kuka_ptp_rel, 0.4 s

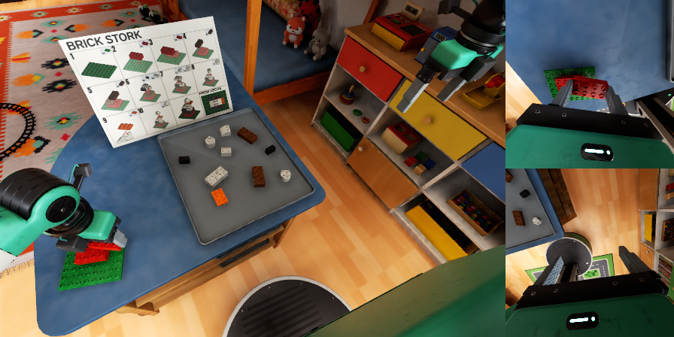R joints 104 70 -74 124 -69 111 -121, 422 -331 306, 0 0 -100, 0 -100 0, 110. L joints 78 78 -85 124 84 -85 20, 448 389 74, 1 0 -100, -44 -90 0, 63. Torso joints 473. Base. Camera 199 184 607, 49 -27 -83, -37 -92 8

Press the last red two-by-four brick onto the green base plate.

R: PTP_REL {A1 -0.04, A2 0.02, A3 -0.02, A4 -0.06, A5 -0.05, A6 -0.02, A7 -0.09}
L: PTP_REL {A1 -2.72, A2 8.79, A3 -0.23, A4 0.98, A5 -0.74, A6 3.74, A7 5.65}
L: GRIP(51.6)
